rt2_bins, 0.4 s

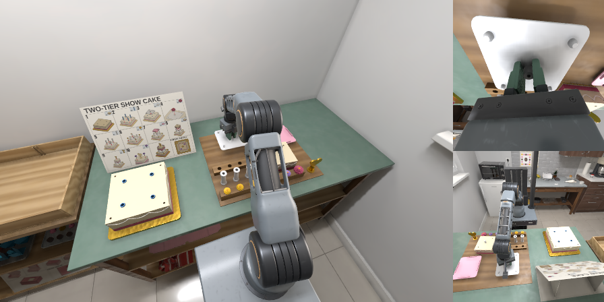R 612 -85 78, 0 1 -100, 24 -97 -1, 17. Base. Camera 14 141 683, 63 -21 -75, -32 -95 0

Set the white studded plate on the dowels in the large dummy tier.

0 96 199 144 128 128 128 225 128 128 128
